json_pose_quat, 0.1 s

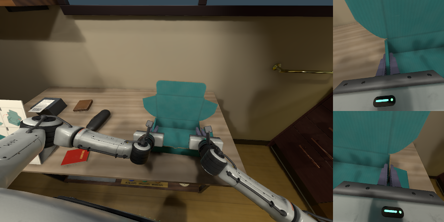R 531 -82 47, 85 7 -53, 9 -100 0, 9. L 505 158 32, 82 8 -57, 9 -100 0, 9. Base. Head 12 45. Camera 147 17 546, 69 15 -71, 21 -98 0
{"right": {"position": [0.531, -0.082, 0.047], "rotation": [0.019, -0.872, -0.038, -0.487], "gripper": 0.009}, "left": {"position": [0.505, 0.158, 0.032], "rotation": [0.023, -0.885, -0.039, -0.463], "gripper": 0.009}, "base": [0.000, 0.000, 0.000], "head": [0.209, 0.785]}

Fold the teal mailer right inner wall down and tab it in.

{"right": {"position": [0.533, -0.083, 0.043], "rotation": [0.018, -0.873, -0.038, -0.485]}, "left": {"position": [0.507, 0.158, 0.023], "rotation": [0.025, -0.882, -0.042, -0.469]}, "head": [0.208, 0.784]}
